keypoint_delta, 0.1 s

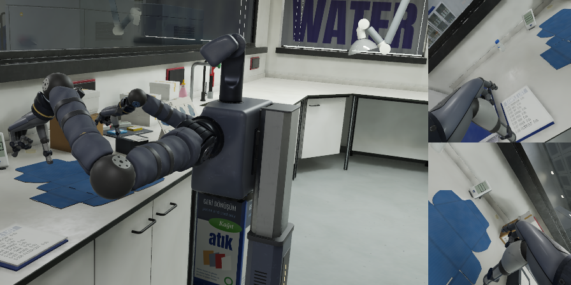R -417 443 1940, -17 93 32, -92 -27 29, 72, tips 15 -12 123, 15 105 124, 6 44 75, -10 40 66, -21 39 60. L -462 361 1231, 0 100 0, 92 0 -39, 72, tips 15 12 123, 15 -105 124, 6 -44 75, -10 -40 66, -22 -39 60. Base. Camera 622, 1 23 97, 100 -6 0

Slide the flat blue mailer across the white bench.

R507516520543495463530529474t500500500i500500501m500500500r501500500l500500500 L500500500496500502504500498t500500500i500500501m500500500r500500501l500500500 B500500500
